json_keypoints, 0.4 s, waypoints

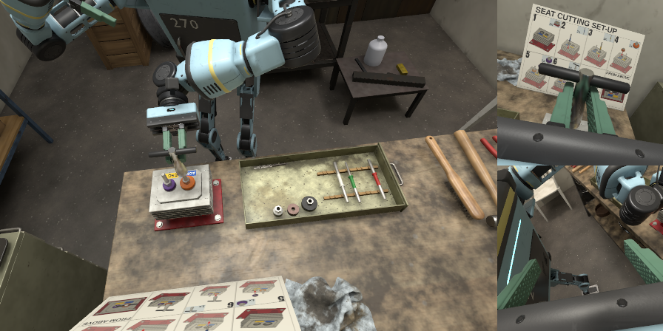R 312 -99 382, -11 82 -55, 99 2 -16, 110. L 625 132 231, 91 36 -18, 37 -93 1, 18. Base. Camera 913 393 720, -51 -17 -84, -24 97 -5
{"right": {"points": [325.4, -197.8, 448.2, 248.2, -100.4, 391.9, 376.5, -97.4, 371.3]}, "left": {"points": [515.5, 88.2, 252.8, 632.3, 113.8, 231.1, 618.1, 149.5, 230.8]}, "base": [0.0, 0.0, 0.000]}

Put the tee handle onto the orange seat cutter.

{"right": {"points": [325.2, -197.9, 448.4, 248.0, -100.4, 392.1, 376.3, -97.3, 371.5]}, "left": {"points": [515.0, 86.6, 221.4, 628.2, 121.4, 199.7, 620.6, 140.2, 199.5]}, "base": [0.5, 0.2, 0.000]}
